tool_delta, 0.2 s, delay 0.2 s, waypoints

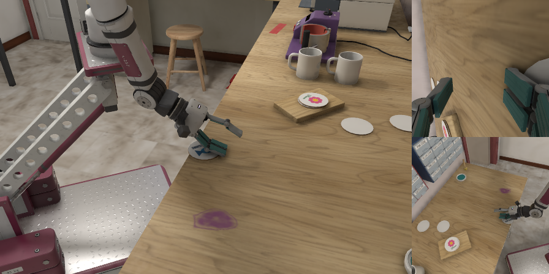R 52 590 819, 83 54 -14, -53 84 9, 66. Camera 630, -1 58 82, 100 2 0

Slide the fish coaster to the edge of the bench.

R499503477500500500501
